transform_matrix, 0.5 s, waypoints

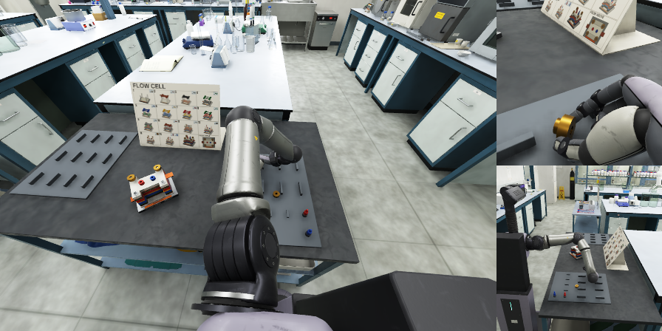R 84 -544 29, 56 45 -69, 63 -78 0, 10, tips 13 24 104, 13 56 105, 6 37 54, -9 35 49. Base. Head -86 49. Camera 55 -81 605, 5 -66 -75, -100 -7 0
matrix: 0.541 0.629 0.558 0.084 0.436 -0.777 0.454 -0.544 0.720 -0.002 -0.694 0.029; gripper: 0.010; thumb: 0.013 0.024 0.104; index: 0.013 0.056 0.105; middle: 0.006 0.037 0.054; ring: -0.009 0.035 0.049
base: 0.000 0.000 0.000
head: -1.499 0.852

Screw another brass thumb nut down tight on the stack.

matrix: 0.652 0.573 0.496 0.091 0.439 -0.819 0.369 -0.551 0.618 -0.022 -0.786 0.062; gripper: 0.000; thumb: 0.014 0.039 0.099; index: 0.015 0.040 0.100; middle: 0.006 0.038 0.053; ring: -0.009 0.036 0.047
head: -1.498 0.851
